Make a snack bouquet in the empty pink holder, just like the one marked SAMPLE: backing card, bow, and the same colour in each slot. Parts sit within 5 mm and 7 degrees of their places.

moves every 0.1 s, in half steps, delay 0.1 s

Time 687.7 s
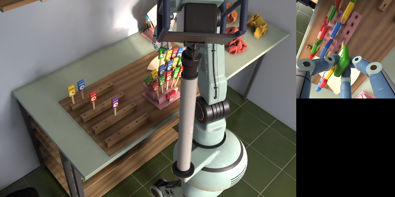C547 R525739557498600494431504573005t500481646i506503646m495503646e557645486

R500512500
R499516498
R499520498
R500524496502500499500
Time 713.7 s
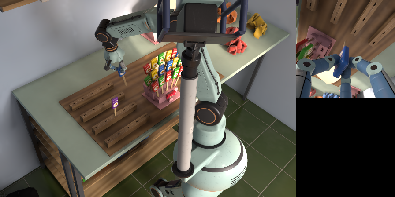C547 R481747527524595520432502573006t500481646i505504646m494504645e537649481

R588494505510502487500
R565500508
R543506509
R522508505501500497500
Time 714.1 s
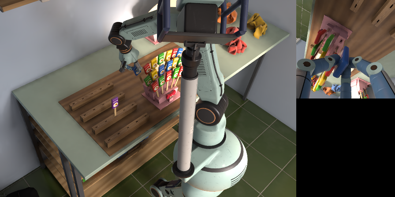C547 R496747528529593524432502574006t500481646i505504646m494504645e545646479

hold
R500502500
hold
hold
R505502502
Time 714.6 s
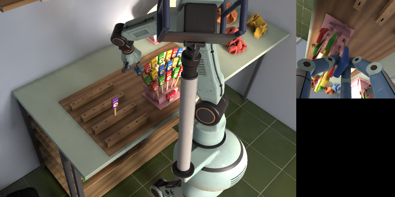C547 R496747529530592525432502574006t500481646i505504646m494504645e545646479

R510502502
R511502500
R506502499
R504506500
